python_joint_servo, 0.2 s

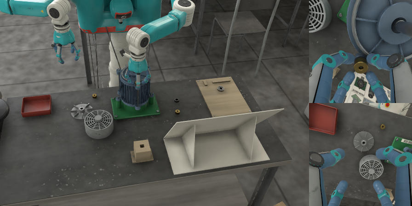R joints 80 68 -62 112 100 -96 2, 421 -262 301, -1 0 -100, 51 86 0, 66, tips 0 -40 123, 39 0 123, 0 40 123, -40 0 123. L joints 89 16 -69 56 -94 91 -131, 539 19 222, -1 0 -100, -99 12 0, 31, tips 0 22 123, 22 0 123, 0 -22 123, -22 0 123. Torso joints 467. Base. Camera 1606 -150 1118, -71 16 -69, 19 98 4
right.servo_j([1.399, 1.186, -1.076, 1.950, 1.742, -1.678, 0.039])
right.gripper.move(0.066)
right.move_thumb(0.000, -0.040, 0.123)
right.move_index(0.039, 0.000, 0.123)
right.move_middle(0.000, 0.040, 0.123)
right.move_ring(-0.040, 0.000, 0.123)
left.servo_j([1.551, 0.278, -1.213, 0.971, -1.634, 1.594, -2.278])
left.gripper.move(0.031)
left.move_thumb(0.000, 0.022, 0.123)
left.move_index(0.022, 0.000, 0.123)
left.move_middle(0.000, -0.022, 0.123)
left.move_ring(-0.022, 0.000, 0.123)
torso.move(0.467)
base.move(0.000, 0.000, 0.000)

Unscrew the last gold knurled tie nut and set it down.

right.move_index(0.040, 0.000, 0.123)
left.servo_j([1.557, 0.277, -1.226, 0.967, -1.622, 1.590, -2.755])
left.gripper.move(0.030)
left.move_thumb(0.000, 0.021, 0.123)
left.move_index(0.020, 0.000, 0.123)
left.move_middle(0.000, -0.020, 0.123)
left.move_ring(-0.020, 0.000, 0.123)
